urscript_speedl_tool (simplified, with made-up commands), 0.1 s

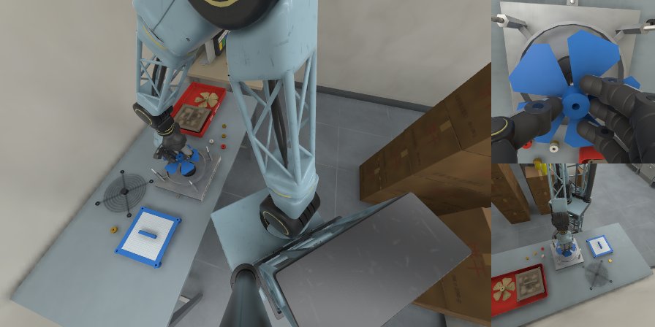R -298 630 396, -7 100 2, -95 -7 30, 28, tips 0 -24 175, 30 15 176, 0 28 179, -30 16 176. Camera 804, 0 87 49, 100 0 0

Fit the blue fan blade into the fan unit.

speedl(in_tool([-0.001, 0.000, 0.050, 0.00, 0.00, 0.00]), a=5)
rq_move(233)
set_thumb([0.000, 0.000, 0.000])
set_index([0.000, 0.000, 0.000])
set_middle([0.000, 0.000, 0.000])
set_ring([0.000, 0.000, 0.000])
